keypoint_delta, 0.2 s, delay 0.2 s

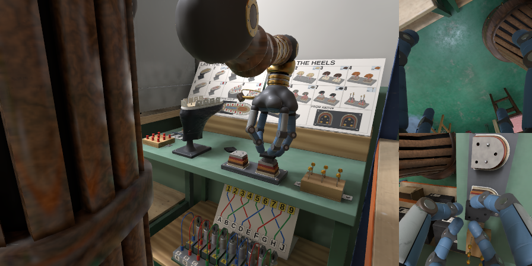R 198 225 639, -13 97 -21, 97 17 15, 28, tips 0 -20 177, 31 -6 180, -7 28 180, -19 0 177. L -452 44 813, 0 100 0, 95 0 -30, 195, tips 0 110 179, 110 0 179, 0 -110 179, -110 0 179. Base. Camera 321, 0 27 96, 100 0 0

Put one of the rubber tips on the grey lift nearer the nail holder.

R498509500519503503491497501t500500500i490506496m507490496r500500500 L500500500t500500500i500500500m500500500
